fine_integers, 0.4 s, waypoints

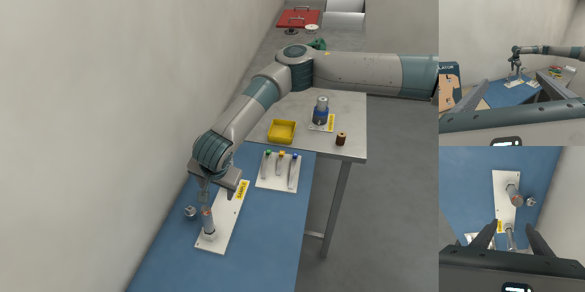R 686 -214 165, 10 -38 -92, 93 -28 22, 76. L 396 354 368, 53 -84 -7, -80 -53 29, 128. Base. Camera 553 353 835, 14 -74 -66, -99 -11 -9
68640,-21435,16507,22451,15994,-1927,7568,39562,35382,36754,17252,-6361,13600,12800,0,0,0

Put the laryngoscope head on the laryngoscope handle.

71449,-22757,13253,17803,24652,-3968,7568,39470,35338,36787,17246,-6380,13605,12800,-63,-12,2
